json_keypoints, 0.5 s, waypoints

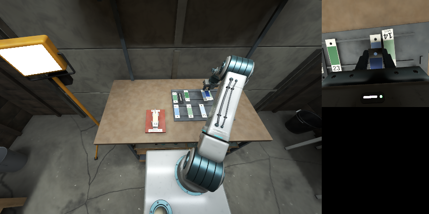R 691 -259 88, 31 1 -95, -2 -100 -1, 35. Base. Camera -3 148 795, 59 -2 -81, -3 -100 0
{"arm": {"points": [654.4, -259.8, 202.6, 691.5, -231.4, 88.7, 690.7, -286.3, 88.0]}, "base": [0.0, 0.0, 0.000]}

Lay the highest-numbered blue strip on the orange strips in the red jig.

{"arm": {"points": [567.2, -90.2, 226.3, 600.7, -61.6, 112.0, 600.0, -110.6, 110.1]}}
